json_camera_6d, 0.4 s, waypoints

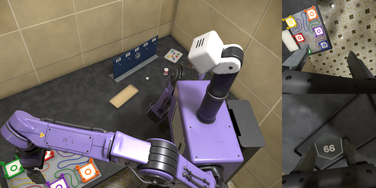R 300 15 1600, -6 62 78, -17 -78 60, 65. L -299 214 784, -6 62 78, 6 79 -61, 94. Base. Camera 2049, 6 -62 -78
{"right": {"position": [0.300, 0.015, 1.600], "rotation": [-0.984, 0.099, -0.150, -0.171, -0.779, 0.604], "gripper": 0.065}, "left": {"position": [-0.299, 0.214, 0.784], "rotation": [0.997, -0.009, 0.082, 0.057, 0.787, -0.615], "gripper": 0.094}, "base": [0.000, 0.000, 0.000]}

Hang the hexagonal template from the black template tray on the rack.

{"right": {"position": [0.273, -0.030, 1.585], "rotation": [-0.978, -0.043, -0.203, -0.081, -0.823, 0.562], "gripper": 0.055}, "left": {"position": [-0.299, 0.214, 0.784], "rotation": [0.997, -0.009, 0.082, 0.058, 0.787, -0.615], "gripper": 0.094}, "base": [0.000, 0.000, 0.000]}
